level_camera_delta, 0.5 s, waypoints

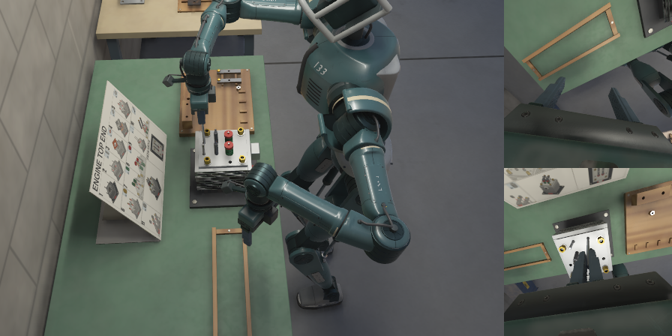R -138 1144 1084, 0 100 0, -6 0 100, 6. L 26 1171 726, 0 100 1, 61 -1 79, 82. Base. Camera 1382, 1 79 62, 100 -1 0

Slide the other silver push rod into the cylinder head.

R500533500499500500497 L500500500499499500500 B500500500
